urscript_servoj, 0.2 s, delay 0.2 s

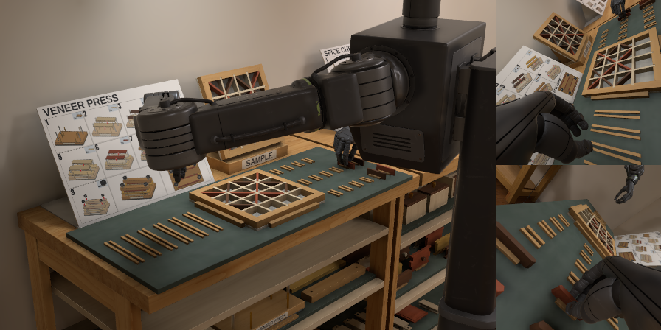R joints 41 80 -80 65 152 -60 -126, 383 -502 30, 15 6 -99, 27 96 10, 2, tips 12 31 105, 18 46 105, 4 46 104, -8 33 56, -18 33 51. L joints 77 48 -89 103 84 -47 -7, 519 108 164, 0 0 -100, -49 87 0, 13, tips 13 -27 105, 20 -52 106, 5 -52 105, -8 -34 56, -18 -33 50. Torso joints 831. Base. Camera -320 1216 705, 48 -80 -35, -86 -51 0
servoj([0.7210, 1.3893, -1.3939, 1.1363, 2.6467, -1.0522, -2.1918]) # right
rq_move(247) # right
set_thumb([0.012, 0.031, 0.105]) # right
set_index([0.018, 0.046, 0.105]) # right
set_middle([0.004, 0.046, 0.104]) # right
set_ring([-0.008, 0.033, 0.056]) # right
set_little([-0.018, 0.033, 0.051]) # right
servoj([1.3382, 0.8400, -1.5495, 1.7914, 1.4593, -0.8138, -0.1277]) # left
rq_move(215) # left
set_thumb([0.013, -0.027, 0.105]) # left
set_index([0.020, -0.052, 0.106]) # left
set_middle([0.005, -0.052, 0.105]) # left
set_ring([-0.008, -0.034, 0.056]) # left
set_little([-0.018, -0.033, 0.050]) # left
set_torso([0.831])
set_base([0.000, 0.000, 0.0000])

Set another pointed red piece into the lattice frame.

servoj([0.7283, 1.4082, -1.3896, 1.1637, 2.6384, -1.0504, -2.1746]) # right
rq_move(255) # right
set_thumb([0.013, 0.040, 0.102]) # right
set_index([0.017, 0.042, 0.103]) # right
set_middle([0.004, 0.043, 0.103]) # right
set_ring([-0.009, 0.033, 0.056]) # right
rq_move(214) # left
set_ring([-0.008, -0.034, 0.055]) # left
set_base([0.000, 0.000, -0.0001])
